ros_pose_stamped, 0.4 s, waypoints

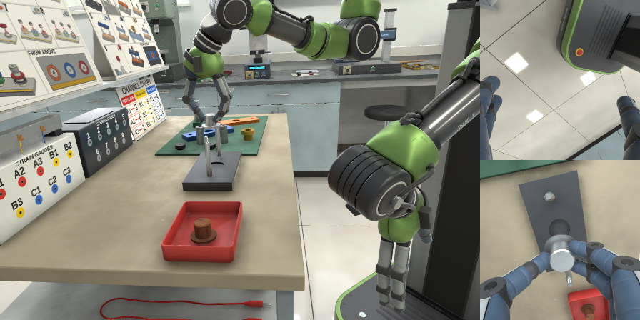R 541 -320 946, -2 2 -100, -68 73 3, 19, tips 0 -18 145, 12 18 146, -12 18 146. L 418 115 740, -30 7 -95, -94 -19 28, 126, tips 0 75 145, 12 -74 147, -12 -74 147. Base. Camera 884 341 1114, -50 -79 -36, -83 55 -5
right_pose: {position: {x: 0.5413, y: -0.3195, z: 0.9464}, orientation: {x: 0.366, y: -0.930, z: -0.013, w: 0.006}}
right_gripper: {position: 0.0186}
right_thumb: {thumb_x: 0.0000, thumb_y: -0.0179, thumb_z: 0.1446}
right_index: {index_x: 0.0115, index_y: 0.0180, index_z: 0.1464}
right_middle: {middle_x: -0.0115, middle_y: 0.0175, middle_z: 0.1461}
left_pose: {position: {x: 0.4181, y: 0.1155, z: 0.7404}, orientation: {x: 0.759, y: -0.632, z: -0.139, w: 0.069}}
left_gripper: {position: 0.1261}
left_thumb: {thumb_x: 0.0000, thumb_y: 0.0752, thumb_z: 0.1454}
left_index: {index_x: 0.0115, index_y: -0.0741, index_z: 0.1465}
left_middle: {middle_x: -0.0115, middle_y: -0.0741, middle_z: 0.1465}
base: {forward: 0.0000, left: 0.0000, turn_left: 0.000}

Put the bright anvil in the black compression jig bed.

right_pose: {position: {x: 0.5404, y: -0.3198, z: 0.8813}, orientation: {x: 0.366, y: -0.930, z: -0.019, w: 0.011}}
right_gripper: {position: 0.0038}
right_thumb: {thumb_x: 0.0000, thumb_y: -0.0039, thumb_z: 0.1387}
right_index: {index_x: 0.0115, index_y: 0.0057, index_z: 0.1419}
right_middle: {middle_x: -0.0115, middle_y: 0.0061, middle_z: 0.1423}
left_pose: {position: {x: 0.4180, y: 0.1156, z: 0.7405}, orientation: {x: 0.759, y: -0.632, z: -0.139, w: 0.069}}
base: {forward: 0.0002, left: -0.0001, turn_left: 0.000}
